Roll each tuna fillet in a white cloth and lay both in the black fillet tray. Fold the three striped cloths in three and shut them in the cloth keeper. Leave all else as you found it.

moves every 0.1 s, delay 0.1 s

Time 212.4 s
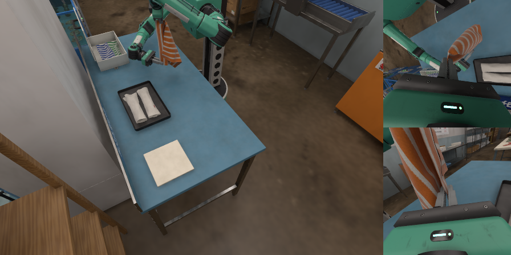C553 R455705540592511463463500407006e414708653 L459644547502588547497547412003e538641511

hold
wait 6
R498498511502501503500 L502499504500500501500
R496497521504503505500 L504499507500500502500
R494495530506504507500 L506499509500499503500
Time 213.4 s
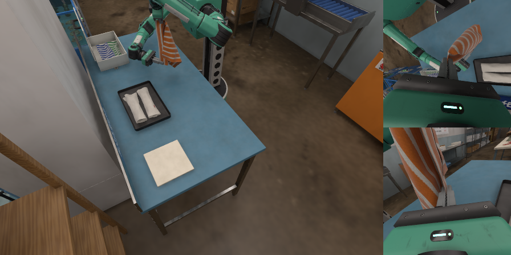C553 R455705541592512462462501407002e412708654 L459644548501588547497547412003e539641511

R494494535507505509500 L507499510501499504500
R493494536508505510500 L508499510501499505500
R493494536508504510500 L507499510501499505500
R494494534508504509500e474475529 L507500509501499504500
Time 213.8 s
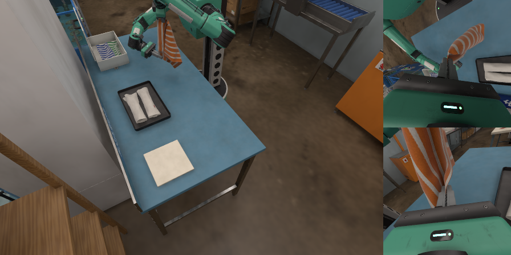C553 R452703554586528458455505411002e399705669 L462644551495588548495548412003e543643510

R494493532507504509500e477474527 L507500509501499504500
R494492531507504509500 L507500509501499504500
R495491531507504508500 L506500509501499504500
R495490530507504508500 L506501509501500503500
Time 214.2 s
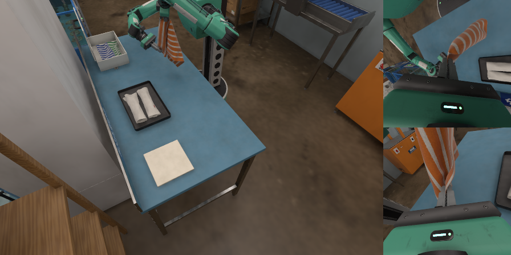C553 R450700568579544456448508415002e389694682 L465644554489586549494549413003e548645510

R496490529507504508500 L506501509501500503500
R496490529507504509500 L506501508501499504500
R497489529507504509500 L507502508501499504500
R497487529507505508500 L507502509501499504500
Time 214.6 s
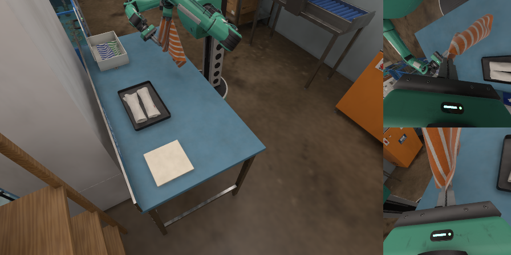C553 R448696580569558457442510419002e383682692 L467645558484585551492550414003e552647510

R497488528507505508500 L506502509501499504500
R498487527507504509500 L506503509501499504500
R499486526508504509500 L506503508501499504500
R499486525508504509500 L507504508501499504500
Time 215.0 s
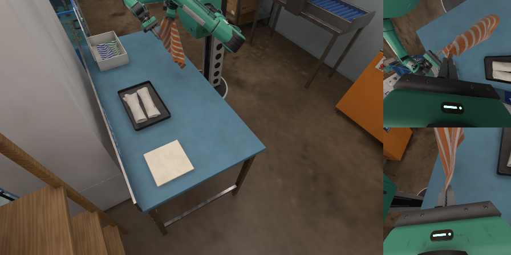C553 R447691592558570459435510425002e381669700 L470647561478583552490551414003e557650510

R500486525507504508500 L507504509501500504500
R500485525507505508500e502468510 L506504509501500504500
R500484524507505508500e503468509 L506505509501499503500
R501484522507504509500e504470506 L506506509501499503500
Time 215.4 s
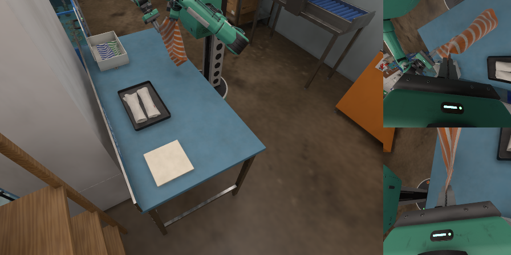C553 R447685603546581464428510431002e381655705 L472649564473580553488552415003e562653511

R502484521507504509500e505470506 L506506508500499504500
R502484521507504509500 L506506508500499504500
R503484521507504509500 L507507509501499504500
R504484520507505508500 L507508509501499504500
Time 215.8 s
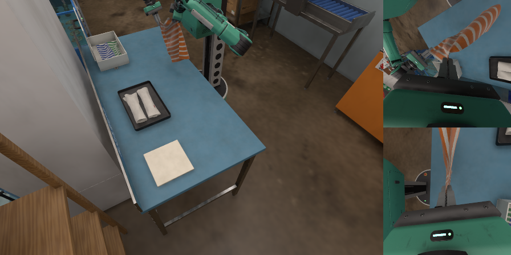C553 R447678611533590471423507437002e383642708 L475652567468578553486552415003e568656512

R504483518508505508500 L507508509501499504500
R504484516507504509500 L506508509501500504500
R505485515507504509500 L506509508501500504500
R507486513507504508500 L506509508501499503500
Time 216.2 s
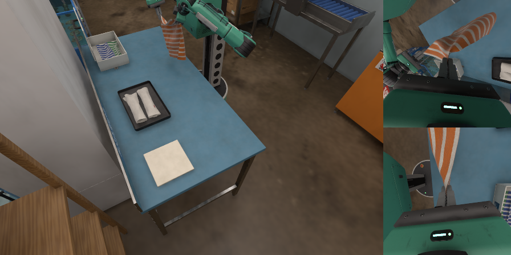C553 R449672619519596479418504443002e387630708 L478656570463575554484552416003e574660514

R508486512507504508500 L506510508501499503500
R507487511506505508500 L505511508501499504500
R508487511506505508500 L506511508501499504500
R507488510506504507500 L506510508500499503500
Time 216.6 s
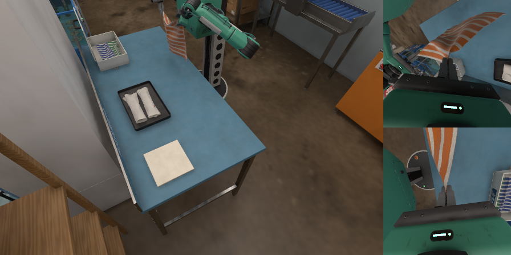C553 R452666624506599488414499448002e393619705 L480661573458572555482553417003e581664516

R506489509506503507500 L505509507500499503500
R504492507504502505500 L503507506
R504495505503502503500 L502504504500500501500
L501501503
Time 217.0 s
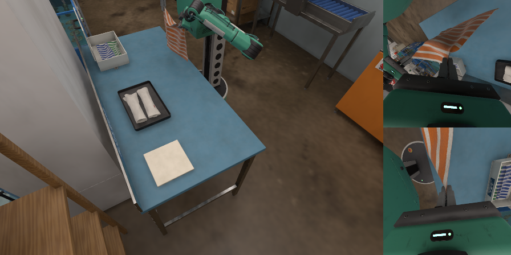C553 R455662627496600497412495452002e399611702 L482665575454570555481553417003e586667519

L501500502
R500499502
hold
hold
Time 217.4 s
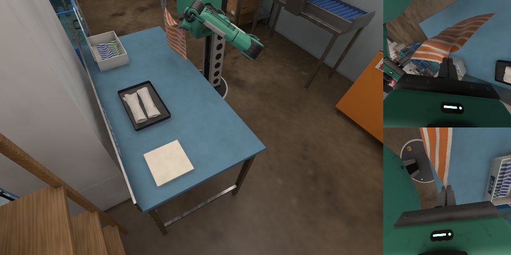C553 R455661627495600498412495453002e399610701 L482666576454570555481552417003e587668519

hold
hold
hold
hold
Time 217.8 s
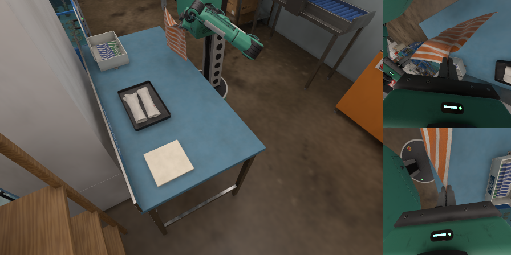C553 R455661627495600498412495453002e399610701 L482666576454570555481552417003e587668519

hold
hold
hold
hold
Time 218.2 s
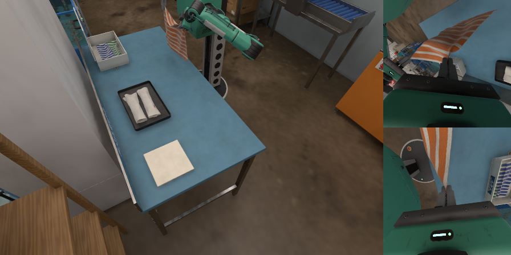C553 R455661627495600498412495453002e399610701 L482666576454570555481552417003e587668519

hold
R500505501 L500505501
R500512501 L500512501
R500518501e497505498 L499517501
R499521501e496506498 L498520500
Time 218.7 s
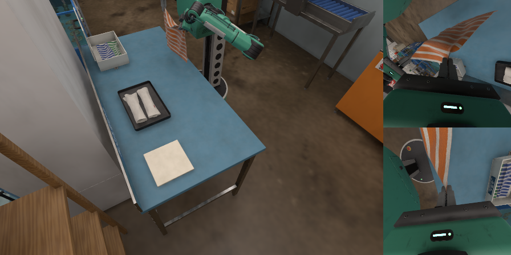C553 R455664627495600498412495453002e399611701 L482668576454570555481552417003e588668520

R498522500e495508496 L498522500
R497522500 L497522499
R495521498 L495521498500499500500
R492520497 L493519497501498498500
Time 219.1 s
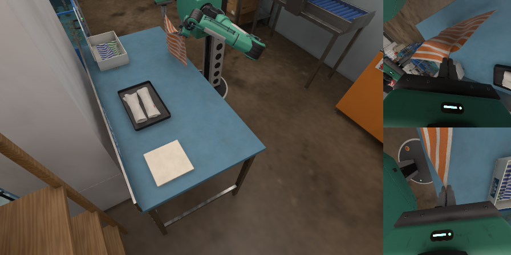C553 R454673627495600498412495453002e397614699 L481678575454570555481553417003e591670522

R490519496 L490518496501498497500
R488518495 L488518494501497496500
R486518493 L486517493501497496500
R484518493 L486517493501497496500
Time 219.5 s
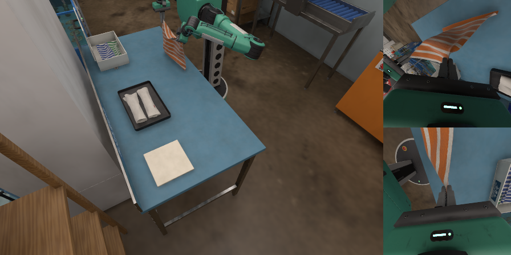C553 R450682625496600498412495453002e394619698 L477686573455571555485555418003e589669521

R483517492 L485516493500497496500
R483517492 L484516492500496496500
R482518491 L483516492501496495500
R482518491e495511499 L484515492501496495500
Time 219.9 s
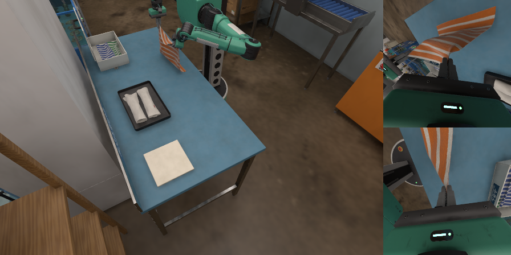C553 R442690621496600498412495453002e391625697 L470694569457573554493556418003e583668517

R483517492 L484516493501497496500
R484517493 L485516493501497496500
R484517492 L485516493501497496500e483496494
R484517492 L485516493501497496500e483496494
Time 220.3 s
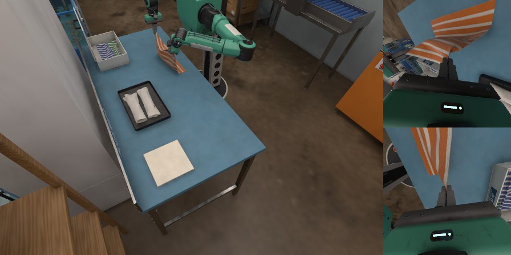C553 R434698616495600498412495453002e389630696 L463702565460575553501558419003e575667514

R484518492 L485516492501497496500e483496494
R484518493 L486516493501497496500
R484517493 L486515493501497496500
R485517493 L486516493501496496500
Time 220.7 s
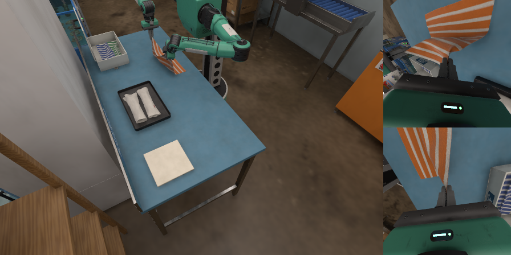C553 R427706613495600498412495453002e387636695 L456709562462576553508560420003e568665511

R485517492 L485516493501496496500
R484517492 L485515493501497496500
R484517492 L485515493500497496500
R484517492 L485516493500497496500
